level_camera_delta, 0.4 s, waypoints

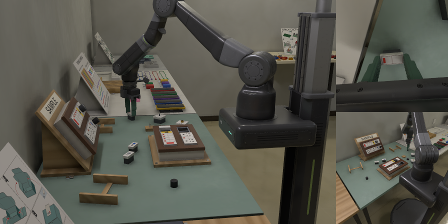R -180 505 1685, 0 100 0, 58 0 -82, 44. Base. Camera 544, 0 29 96, 100 1 0

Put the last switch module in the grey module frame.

R500460500500500500490 B500500500
